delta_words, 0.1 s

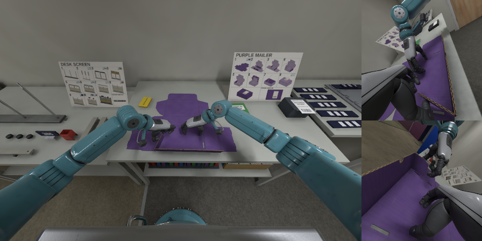R 63 542 365, 0 100 1, -98 0 18, 58, tips 12 11 124, 21 84 125, 5 84 125. L -81 504 320, 0 100 1, -83 0 -56, 29, tips 16 -16 107, 16 -78 108, 6 -44 74. Base. Head 0 50. Camera 559, 0 76 64, 100 0 0

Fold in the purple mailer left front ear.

R right 3 down 17 near 4 tipnear 1 close 1t502501500i500500500m501500501 L right 21 down 2 near 11 tipnear 1 cw 9 close 1t500500500i501500500m499500499 B500500500 E501500
